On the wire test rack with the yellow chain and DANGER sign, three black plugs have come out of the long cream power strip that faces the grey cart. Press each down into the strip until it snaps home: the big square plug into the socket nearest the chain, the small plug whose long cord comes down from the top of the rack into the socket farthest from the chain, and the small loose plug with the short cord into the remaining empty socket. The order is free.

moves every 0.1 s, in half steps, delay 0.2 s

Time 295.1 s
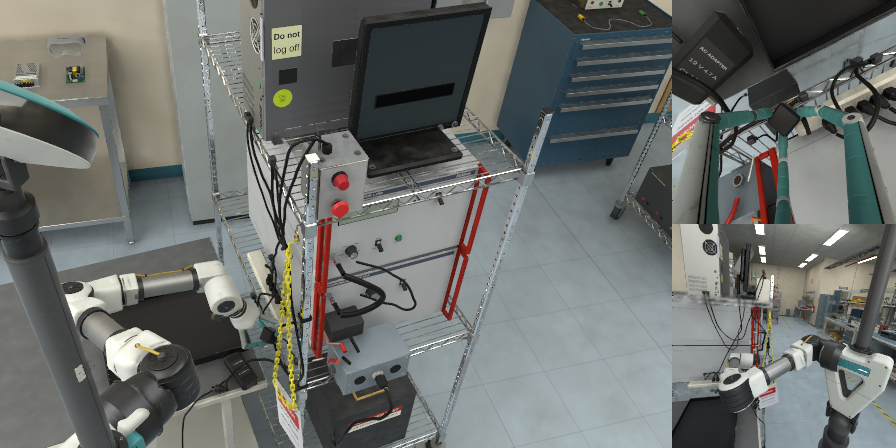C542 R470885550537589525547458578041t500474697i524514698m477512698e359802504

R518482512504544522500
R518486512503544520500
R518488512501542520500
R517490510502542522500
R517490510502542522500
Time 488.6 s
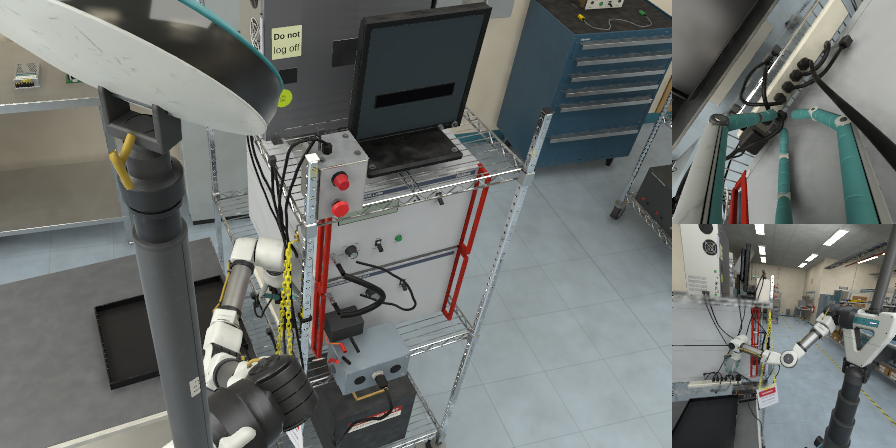C542 R480872579510594534585474546027t500480700i517510700m483510699e447812467

R483482497498506481500m498501500
R484482499496506482500t500486500i505503500m496502500
R484482499494508483500m496502500
R484482499492508484500t500488500i505503500m495503500
R486484498492508484500t500489500i506503500m495503500
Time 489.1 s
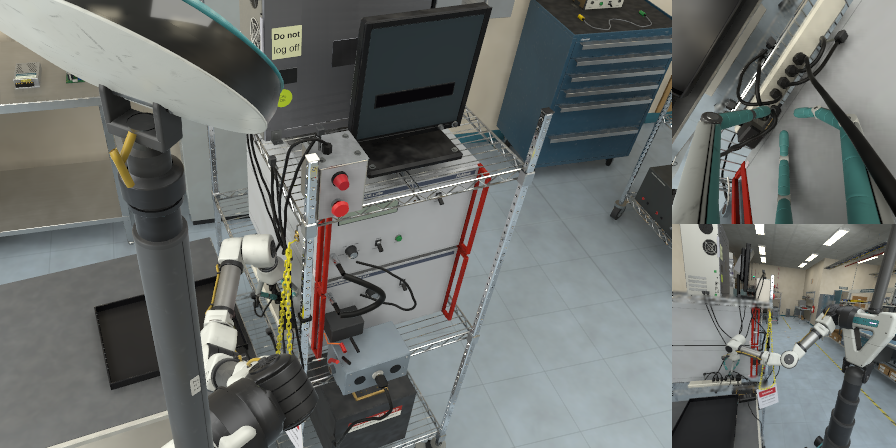C542 R480869580522592532583465543042t500468700i522512700m479512699e446811467

R488486499492506484500i507504500m496503500
R490488498493506486500t500491500i508505500m495503500
R488490499495506485500i506504499
R486492498496506487500t500492500i507504499m495503500
R482494495497504488500t500495500
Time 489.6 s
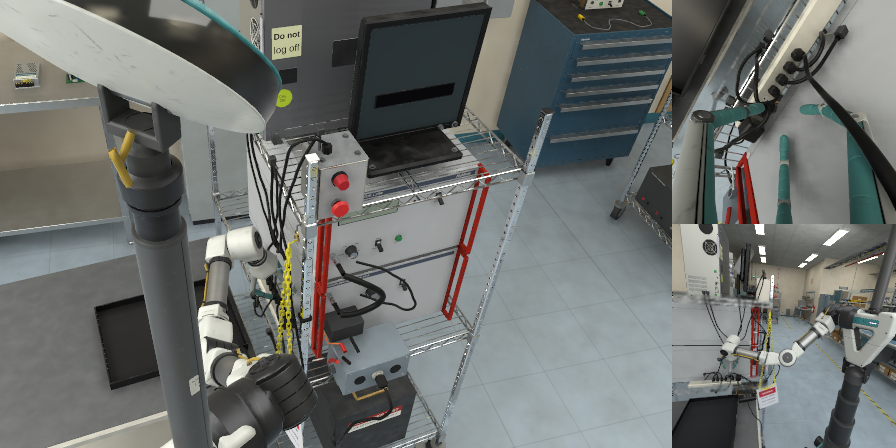C542 R479866580533590527581458541061t500458700i531518700m471517699e446808470

R480496494497504488500t500494500i506503500m496502500
R481496493497504490500t500503500
R481496493499502489500t500501500i500499500m502498500
R484496494499502489500t500507499i490494499m510494498
R486496494499502489500t500501500i500500501m495503500
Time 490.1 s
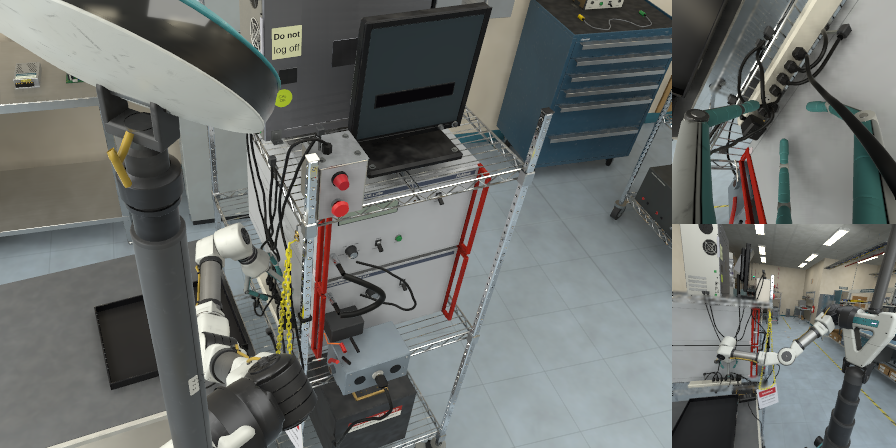C542 R476866580541588523579453540077t500452700i540523699m465520699e445806472

R489498496499502489500i504502501
R492502497499502489500t500500501i505503501m492505501
R495506498499502489500t500498500i505503500m496502500
R497512499498502487500i505502500m497502500
R499516498
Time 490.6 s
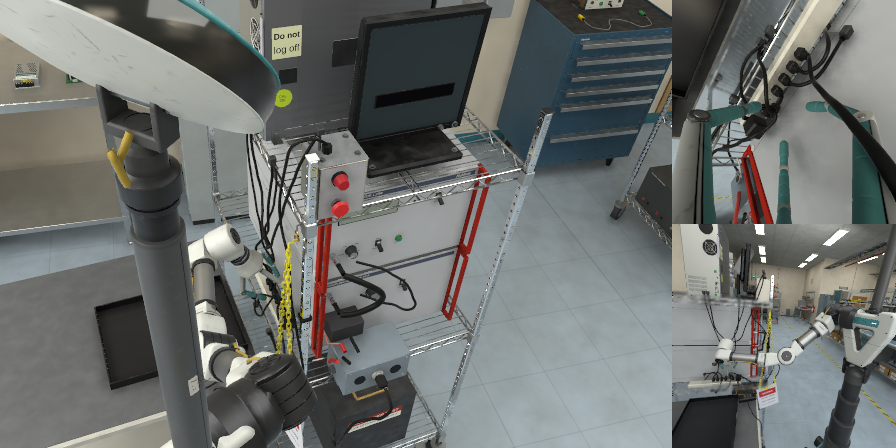C542 R474865579547585522576448539077t500455700i539523700m462522699e445805472

R499518498499500489500m499500500
R499518498499500489500t500501500i500499500
R499520498499500489500t500503500i499499500m502499500
R499518498497500490500i496497500m503499500
R501516497497500490500t500504500m504498500
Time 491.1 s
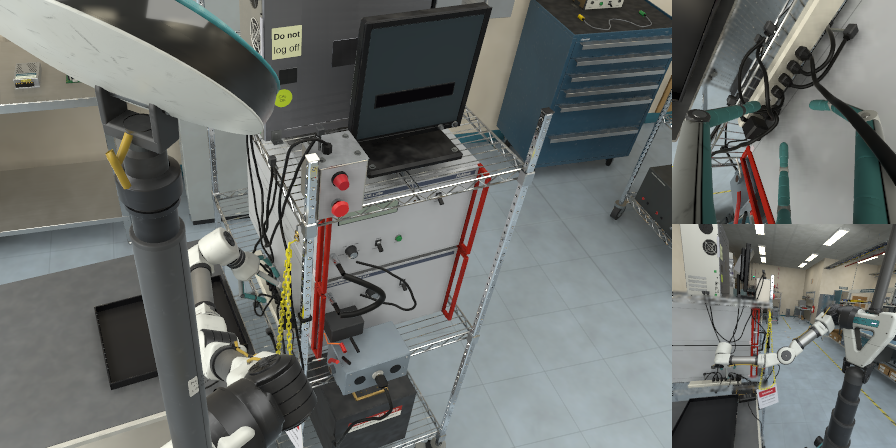C542 R474868580552583522573444538083t500453700i543525700m459523699e445805473

R501514497t500503500i496497500m504498500
R503512496498498492500t500505500i496497500m504498500
R503510496498498492500i496497500m504498500
R504508498496498491500t500505500i496496500m504497500
R504508498496498491500i496496500m503498500
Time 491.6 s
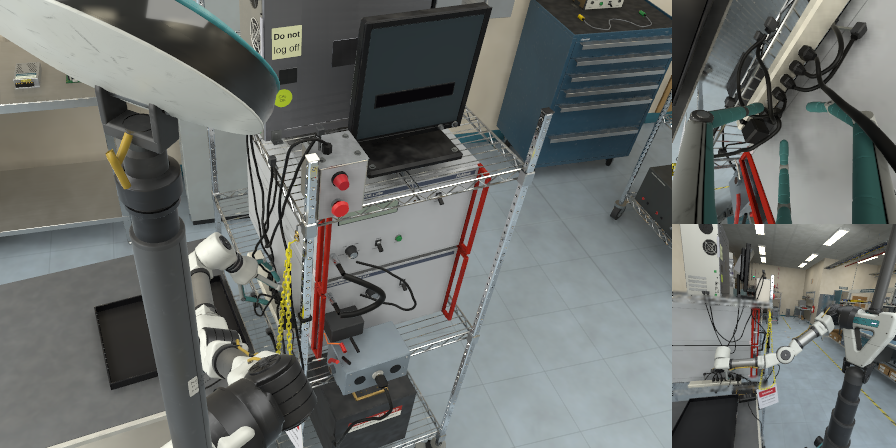C542 R474871580555580522571441538072t500459700i537523700m464521699e447804474

R504508498497498493500t500505500i496496500m504497500
R505508496497496493500i496496500
R505508496497496493500t500503499i497497499m503498499
R505508496497498493500t500508498i490493498m510494498
R505508496497498493500t500505500i497497500m504498500
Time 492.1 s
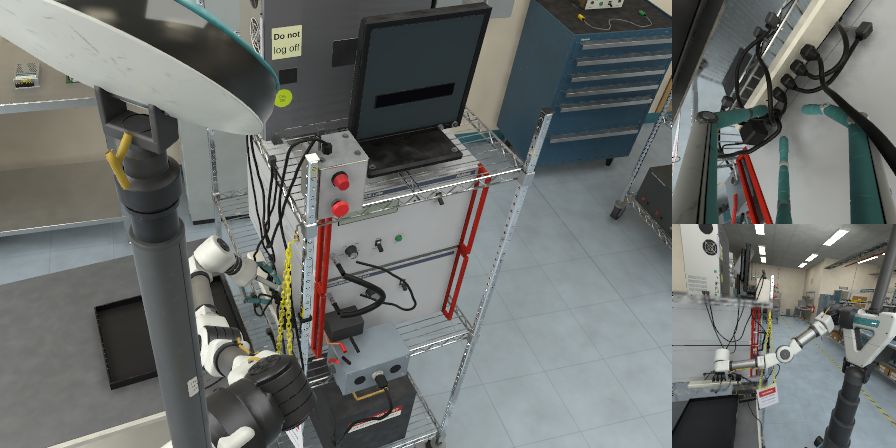C542 R475873580558578522568438540057t500466700i531519700m470517699e448804475

R505506496497498493500i498497501m502499501
R505506496496498491500t500502500i497496500m503499500
R505506496494498492500t500508498i489491497m511494497
R505506496494498492500t500502500i498497500m502499500
R505504496495496494500t500503500i498497500m502498500
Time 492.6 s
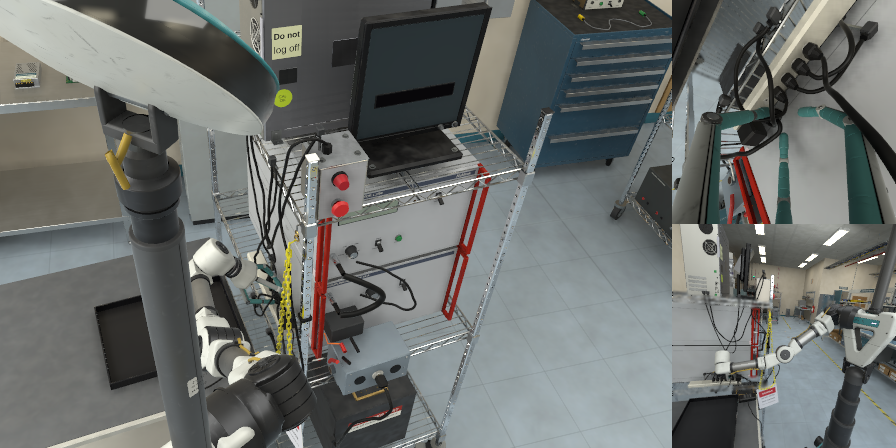C542 R476874580560576523565436542043t500472699i524516699m476514699e448804476

R505502496497496493500t500498501i505501502m495503502
R505500496t500498501m497502501
Ri505499501
Rt500499501
hold
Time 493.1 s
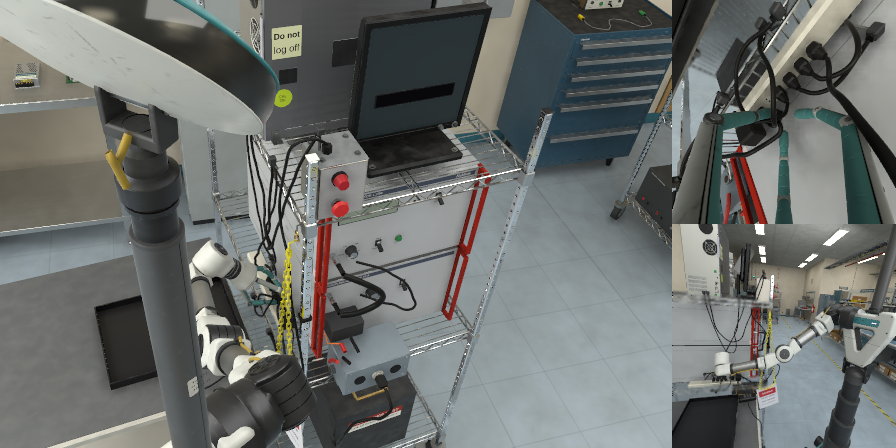C542 R477875580562575523562435544037t500475699i521514699m479512699e449803476

hold
R499500494496498495500t500503499i498497500m501499500
R499502494492494493500t500508498i493495498m507496498
R499504494489492492500t500504500i497497500m503498501
R501504493489492490500t500504499i497497499m503498499
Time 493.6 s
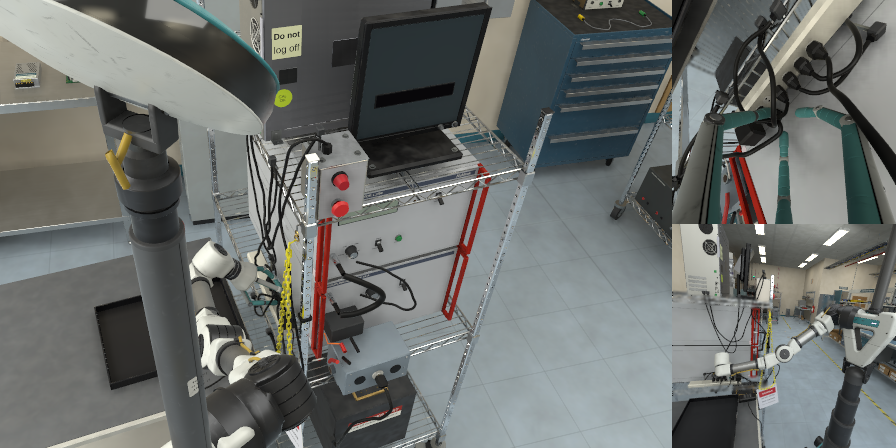C542 R477875580563574523561435545037t500475700i521513700m479512699e449803477

R501502493490492489500t500508498i493494498m508496498
R499502494491492491500t500507498i494495498m507496498
R501500493492492493500t500506499i494496499m506497499
R501500493493492495500t500505499
R503502492495492494500t500503500i499498500m500500501
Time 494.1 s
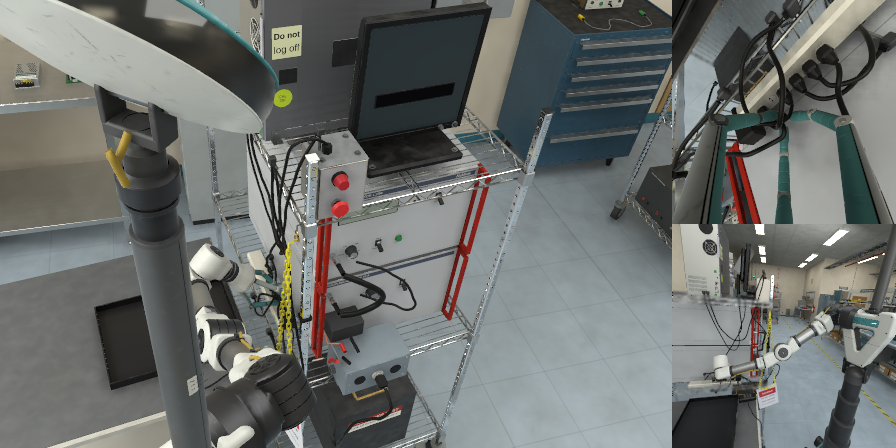C542 R477876580566572521555435552018t500483698i512508698m488507697e449801479

R503502492496492495500t500503500i498497499m500499500
Rt500504500i497496499m502498500
R503500492t500506499i495495499m504497499
Rt500506498i494494498m505497498
Rt500507498i493493498m505497498
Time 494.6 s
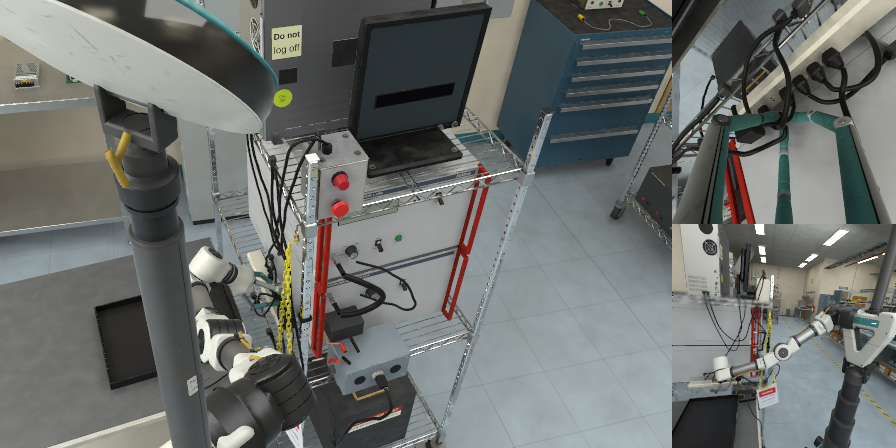C542 R477877580567571522550435557015t500485699i511509698m490506698e450801479

R501496493499500498500m505496498
R501496493t500505499i496494499m503497500
hold
Rt500505499m503497499
Ri495494498
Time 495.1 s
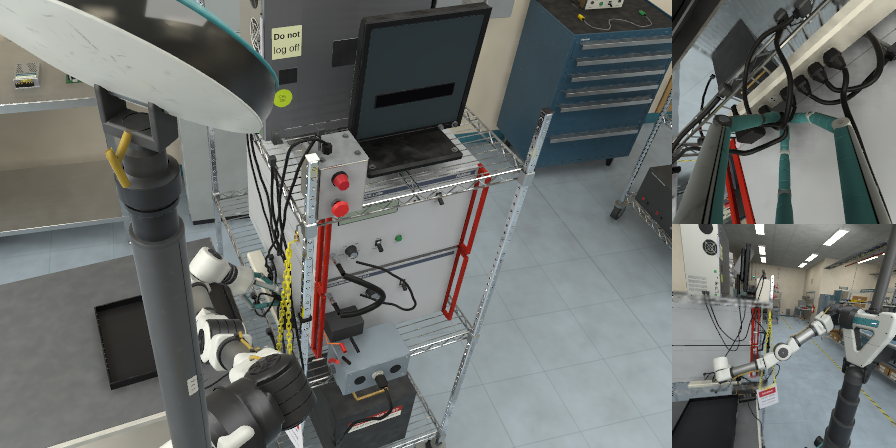C542 R477877579567571522550435557012t500487698i509509698m492506698e450801479

Rt500506498
Rm503497499
hold
R502496495501500502500
R503496496503504512500
R505496497509508522500
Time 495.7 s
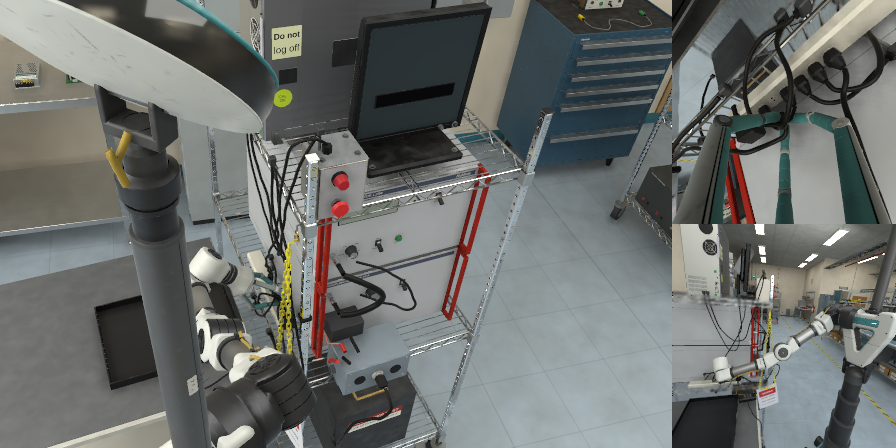C542 R477877579568570522550435557011t500487698i509509698m492506698e450801479

R508494498513510531500
R507494497513510536500
R509494496511510537500t500505499
R510494497511508537500
R510494497508506539500i498496499m501496499
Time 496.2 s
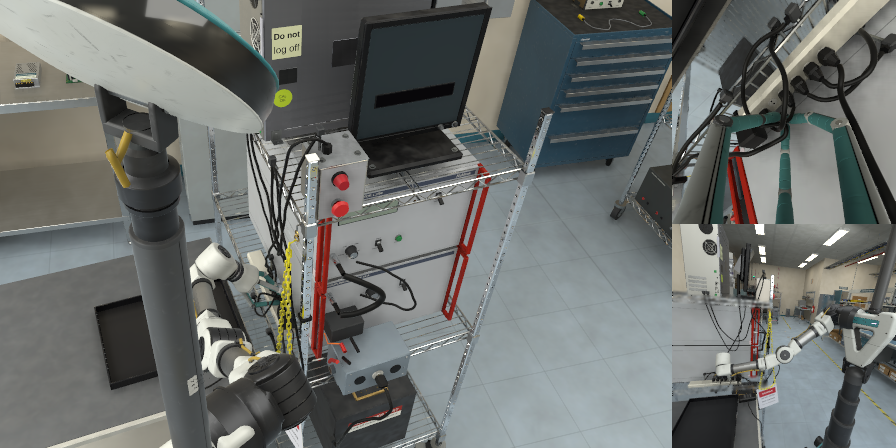C542 R477878580558578523561440551009t500487698i507507698m493507698e450806475

R510492497506504539500
R510492497503504539500m502497499
R510492497501502539500
R508492498498502537500t500507498i497497499m503496499
R508492498497502535500i496496499m504496499
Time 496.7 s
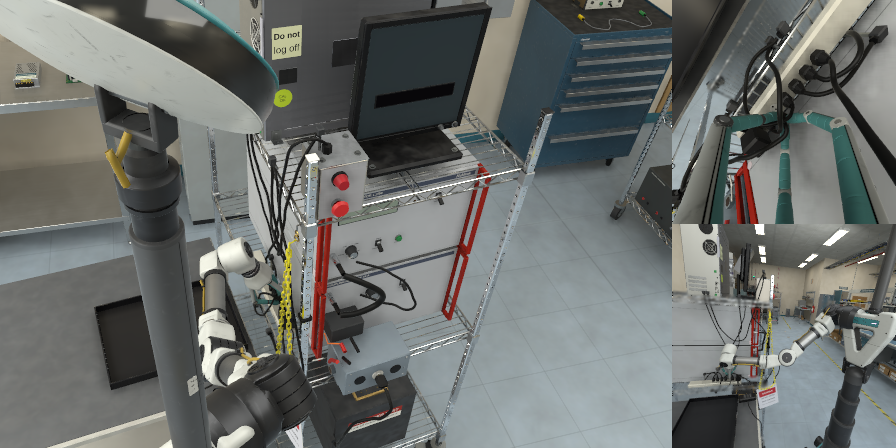C542 R477878580537589524577455546009t500487699i507506697m493506698e449809471

R508492498497502530500t500509498i495496498m505495498
R508494498498500528500i494496498
R508494498498500523500t500510497m505495498
R508494498497500521500i494496498m506495498
R508494498498500519500
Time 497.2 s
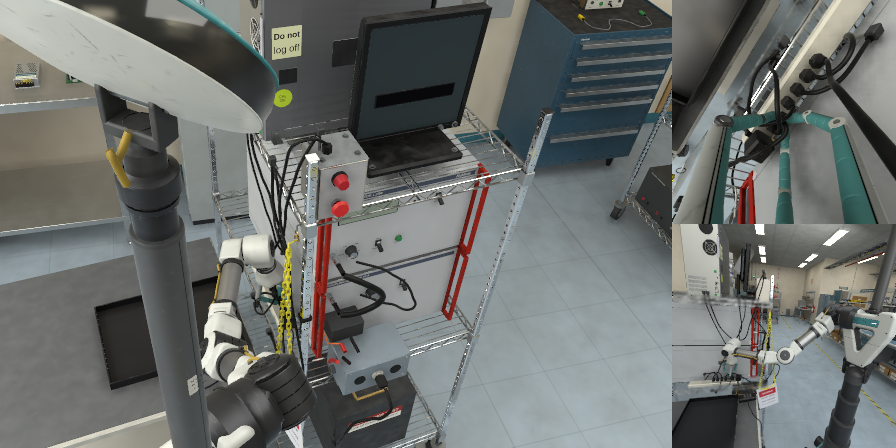C542 R477879580517596522585475545008t500486700i506504698m493506698e450807473

R505494497498500519500
Rt500509497i496497498m504496498
hold
hold
hold
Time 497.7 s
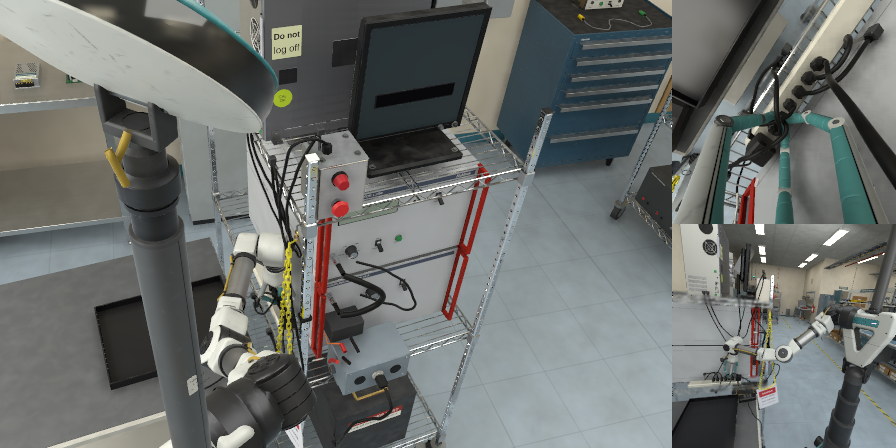C542 R477879579504598521588487546007t500486700i506504698m494505698e451806476

hold
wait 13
R503494496501506502500
R503494496500512504500
R501494497501516506500
R500494496501518506500
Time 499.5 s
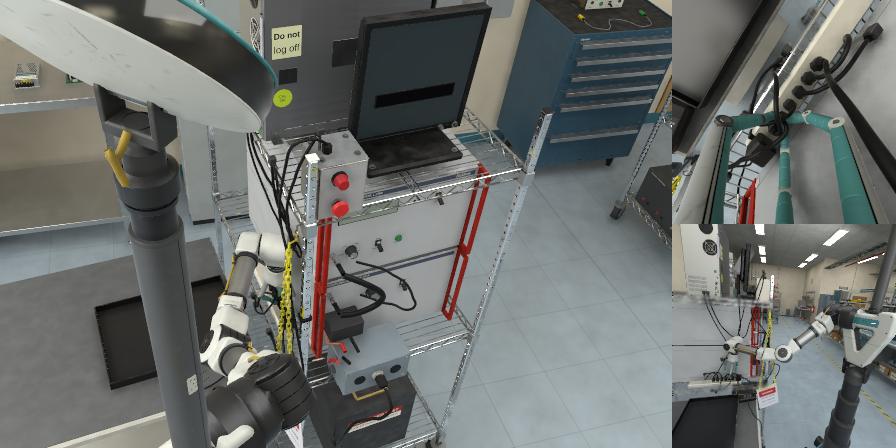C542 R477879579503598521589488544007t500486700i506504698m494505698e452806476

R500494496501518506500
R498494496501516506500
R498498496501514506500t500511497i494496498m505494498
R498502496499512507500
R498502496
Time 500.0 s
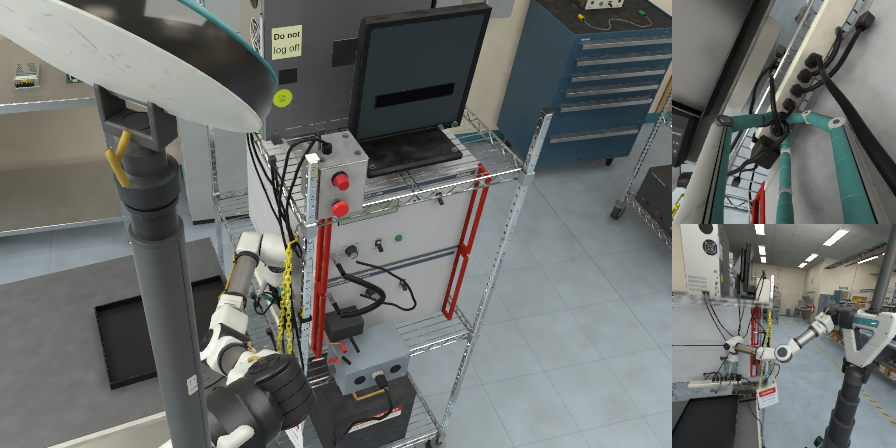C542 R477879579502598521593491534008t500486700i506504698m494507698e451805476

hold
hold
hold
hold
R501502497502500499500
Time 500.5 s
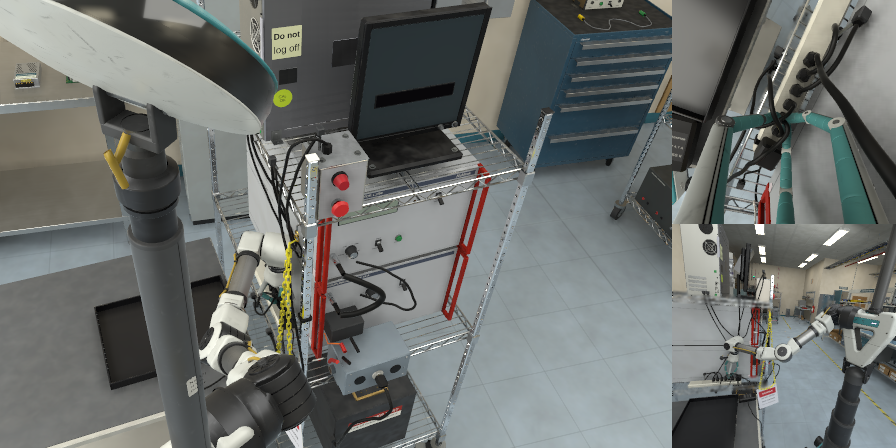C542 R477879579501598521595493530007t500487700i507505698m495508698e451804477

R504502498504498498500
R505502497505498496500e496502497
R507502497505498496500
R508502498504498494500
R508502498503498492500
R508502498503498492500
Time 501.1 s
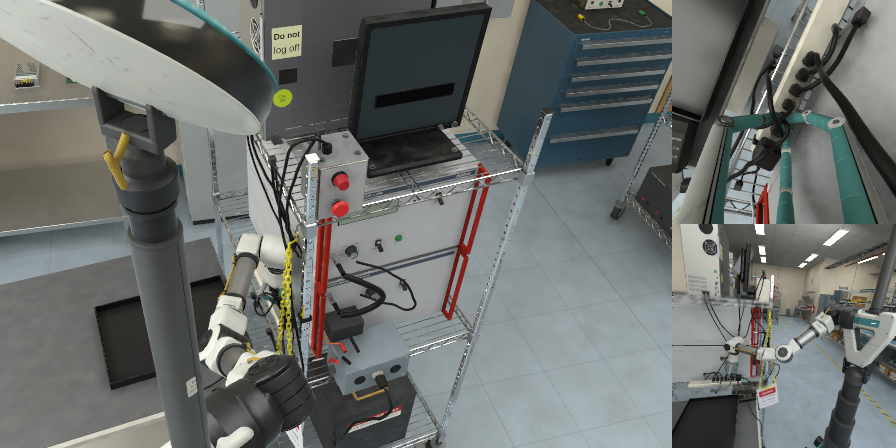C542 R477880579502597523595490531007t500487700i507504698m495507698e450805475

R508502498503498492500
hold
R506502499
R506502499501500497500
hold
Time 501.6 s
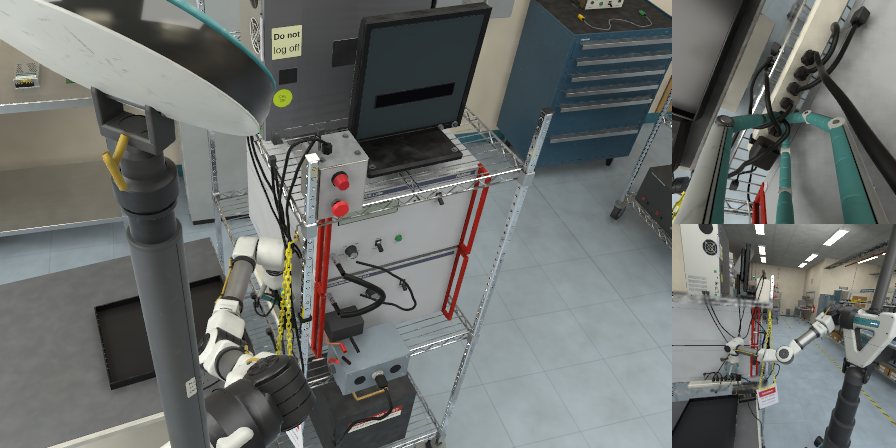C542 R478880580507597525594485532007t500487700i507505698m495506698e449806474

hold
hold
hold
hold
hold
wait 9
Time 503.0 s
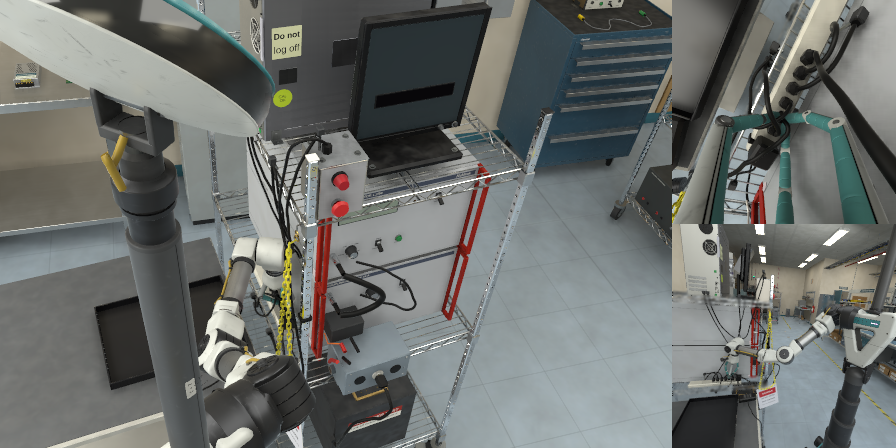C542 R478880580507596525593484532007t500487700i507505698m495506698e449807474

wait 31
R502498499499498498500
R501496497498498496500t500506498i498498499m500497500
Rt500500499i504502500m494501501
R501496497498498496500t500497500i508504502m491503502
R498498496495492489500t500497500i508504502m491503502
R496498497492486479500t500498500m493503502
R494500496489482472500m494502501
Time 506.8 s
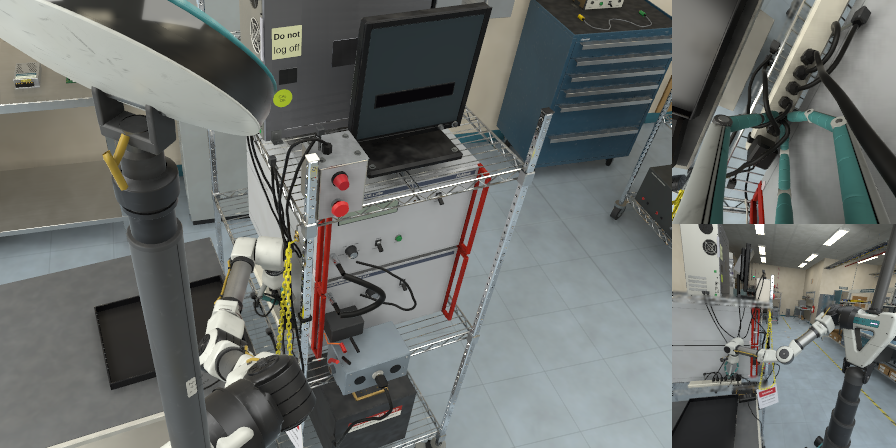C542 R478880580509597525593483533016t500483700i512507699m489507699e449807474

R492500497486480471500
R492500497486482471500m499500500
R495500498485484474500m502499500
R496500495490488480500t500501500
hold
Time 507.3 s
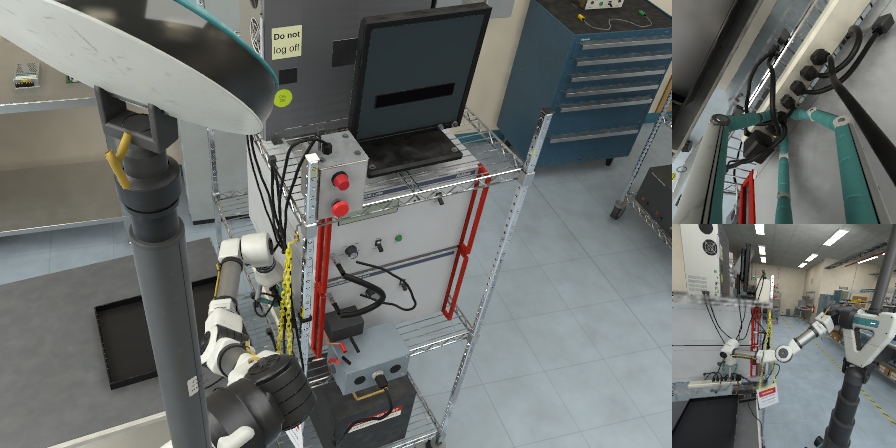C542 R478880580523596518584471546024t500482700i515509700m483509700e450805476

R500498496497496495500t500501500
Ri497498500m503499500
Ri495497500m505498500
Rm505497500
Rt500503499i497498499m502498499
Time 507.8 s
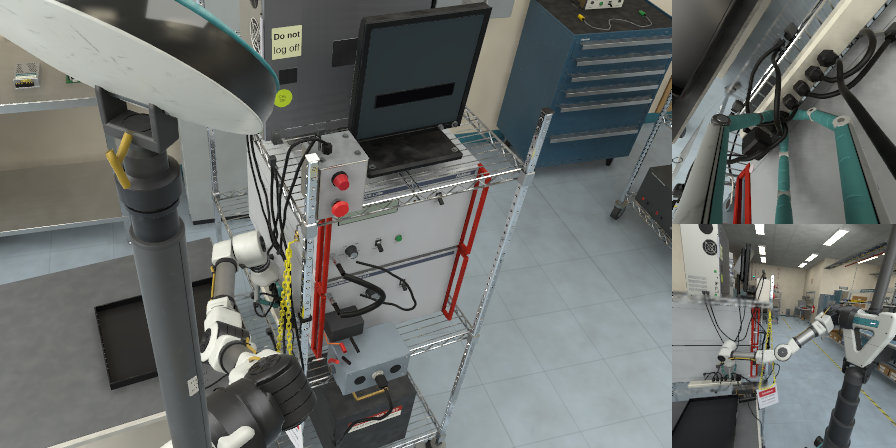C542 R478881580529594516580467550020t500482700i514508700m487508700e451804477

Rt500508498i491495497m508496497
Rt500511497i487492495m512493495
Rt500511497i486492495m513493495
Rt500512496i486491494m514492494
Ri485491494
hold
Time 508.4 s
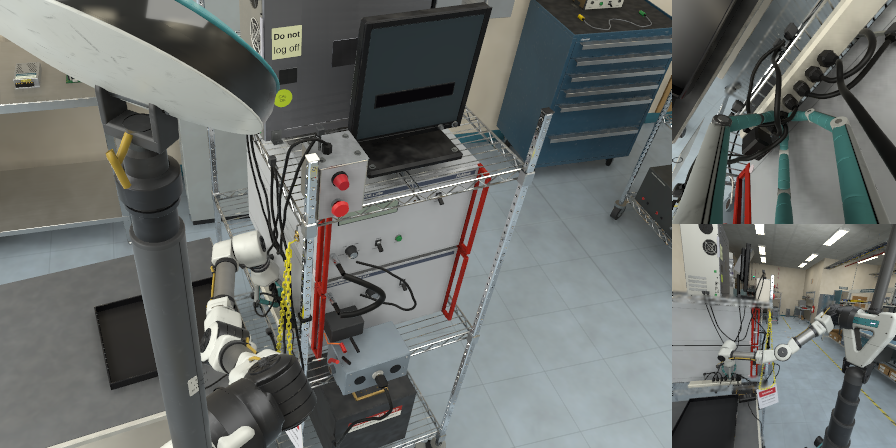C542 R478881580529595516580467550015t500484699i512507700m489506699e451804477

hold
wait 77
R501496497500502500500
R503494496503504501500
R504494498503510501500
R505492497504512503500
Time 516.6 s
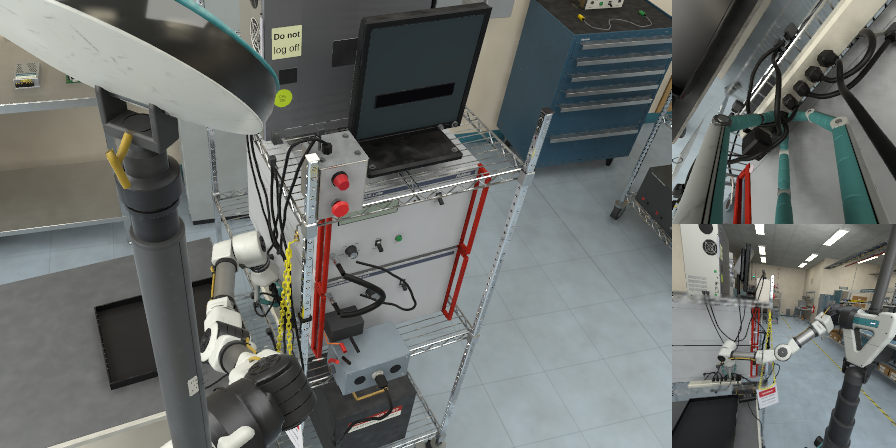C542 R478881580529594516580467550015t500485699i512508700m489506699e451804477

R506492499504514503500
R508492498505516502500
R508494498505516502500t500510497i486492494m510494496
R507496497505516502500t500511497i485491494m512494496
R507498497504514505500m511494496
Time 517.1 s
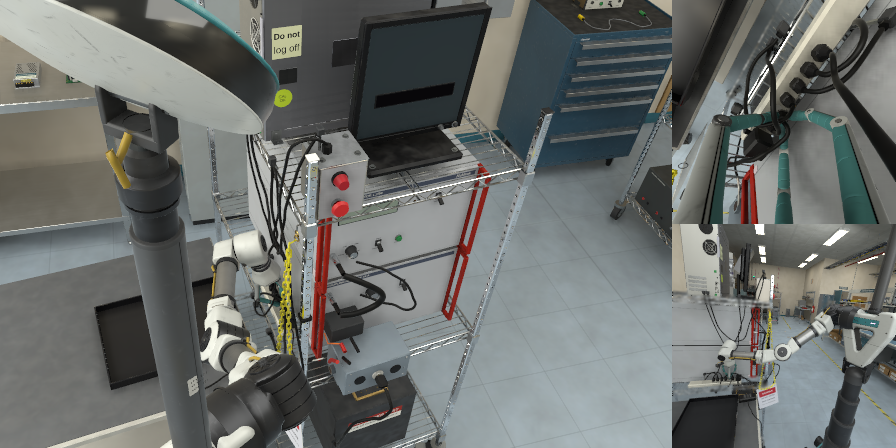C542 R479880580529594516585467542013t500485699i512507700m491505698e451804478

R507498497504510503500t500508498i489494496m507496498
Rt500502499i497499498m498501500
Rt500497500i503503499m493504501
Ri504503499m492505501
Rt500498501m493504502
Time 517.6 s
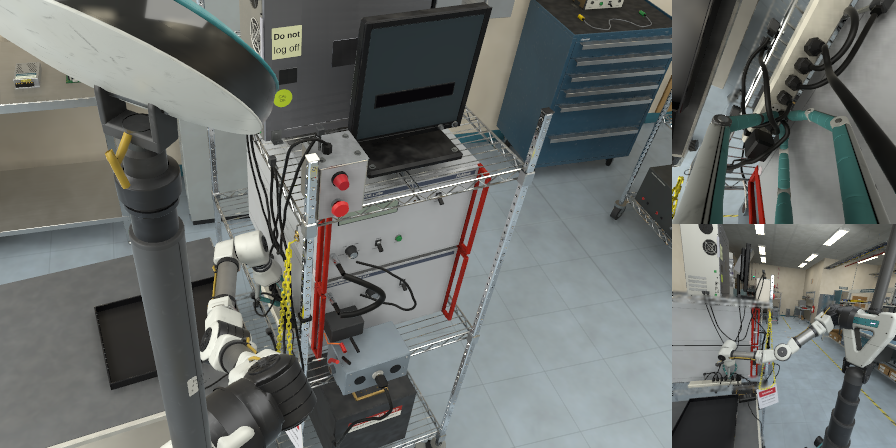C542 R480880580529594516588467535014t500484699i512507699m491505698e451804478

Ri502501501m498501501
hold
hold
Rt500502499
hold
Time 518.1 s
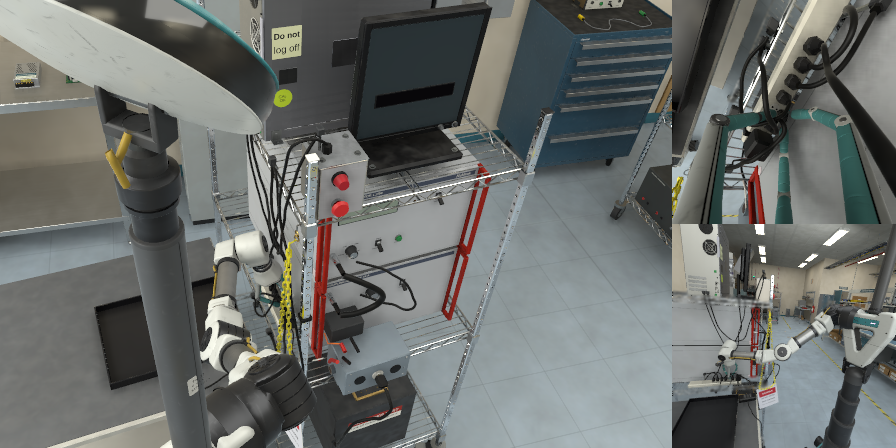C542 R480880580529594516588467535026t500480700i516510700m484509700e452804478

hold
hold
Rt500502500
hold
hold
Rt500502499
